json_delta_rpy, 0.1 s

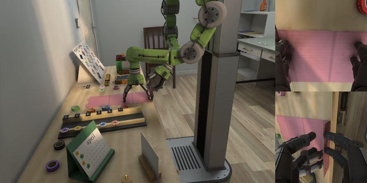R 257 -32 45, 64 0 -76, -76 -1 -64, 16, tips 18 -17 147, 18 15 146, -18 15 146, -18 -17 146. L 349 35 14, 0 0 -100, 100 1 0, 126, tips 18 74 146, 18 -73 147, -18 -73 147, -18 74 146. Base. Camera 386 1067 503, -4 -92 -40, -100 7 -7

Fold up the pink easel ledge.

{"right": {"position": {"x": -7.5, "y": -0.1, "z": -4.9}}, "left": {"position": {"x": -7.2, "y": -0.3, "z": 0.1}}}
